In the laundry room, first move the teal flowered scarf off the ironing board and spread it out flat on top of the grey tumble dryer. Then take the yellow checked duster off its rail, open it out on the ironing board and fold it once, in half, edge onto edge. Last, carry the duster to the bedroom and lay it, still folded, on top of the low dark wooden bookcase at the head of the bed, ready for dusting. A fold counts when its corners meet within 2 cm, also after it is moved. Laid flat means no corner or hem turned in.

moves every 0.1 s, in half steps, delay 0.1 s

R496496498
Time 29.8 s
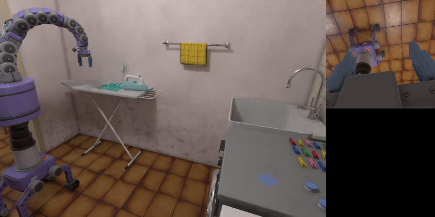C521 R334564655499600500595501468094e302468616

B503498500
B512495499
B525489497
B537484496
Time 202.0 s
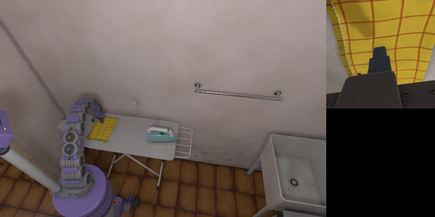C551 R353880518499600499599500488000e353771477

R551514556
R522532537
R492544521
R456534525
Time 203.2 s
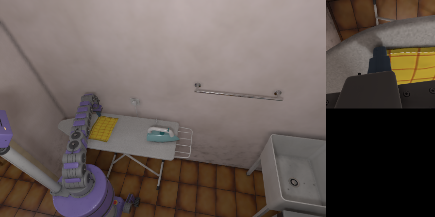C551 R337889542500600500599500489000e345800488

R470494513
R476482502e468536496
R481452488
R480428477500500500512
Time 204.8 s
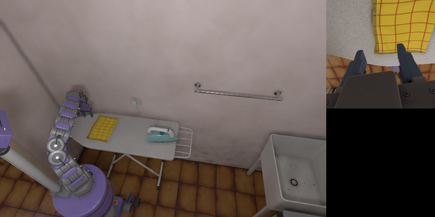C551 R332845507499600497600501492058e344752461

R521422418
R520424417496500499515
R518424419494498501500
R519424422494498501512
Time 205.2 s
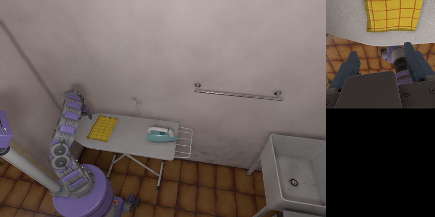C551 R335829490499600495600500494082e356737448

R518428426496500499500
R515438434496500499504
R512454454496500499500
R510470473
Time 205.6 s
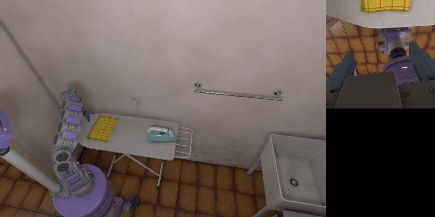C551 R338815475499600493600501496094e364725435

R507486488
hold
R502498497
hold
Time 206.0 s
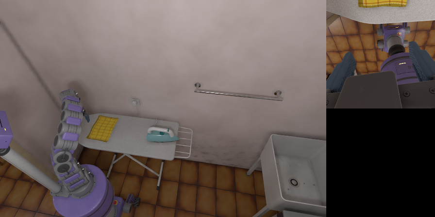C551 R338813473500600492600500495094e366723432

R503498500e504508505
R501508506
R498524516500502500490
R495548534503504500500
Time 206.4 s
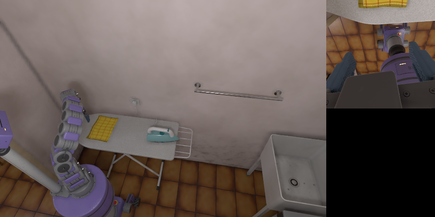C551 R338816475500600491600500495089e365725435

R490566547504506501486
R490578553503506500500
R488584559506506499490
R486588559506508499500
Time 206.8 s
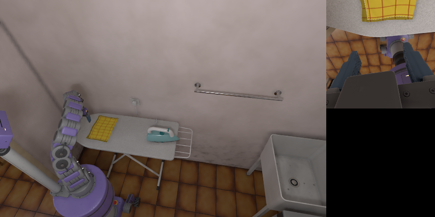C551 R336832487500600493600500490066e358736446

R487588558506508499490
R488588559507506500500
R488586559507506500490
R486588559507508500500
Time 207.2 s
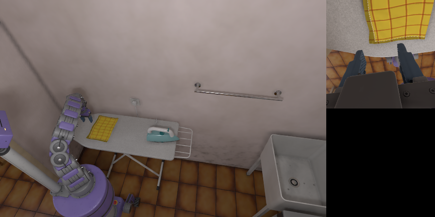C551 R333849498500600496599500486052e351747455

R487586558506508499493
R490582547506506499500e449584532
R492574537506504499500
R496566519
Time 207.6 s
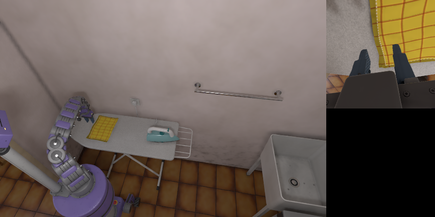C551 R330868510500600498598500481041e340765465

R498564509
R500560503
R501558498
R500546497
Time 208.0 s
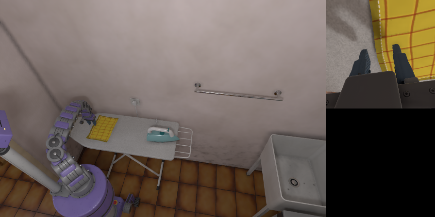C551 R330883512501600499598499480041e335777469

R501530496
R502514497
hold
hold
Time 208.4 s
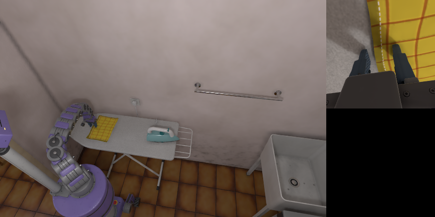C551 R330889512500600499598499480041e334783470

hold
R501498498
hold
R500498497
R501498496
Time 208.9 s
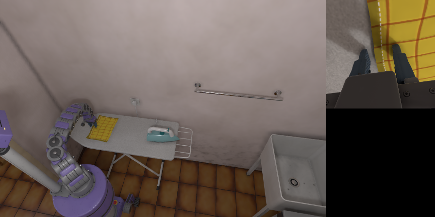C551 R330889512500600499598500480041e334783470

R502500497
hold
R501498498
R500498497502500501493
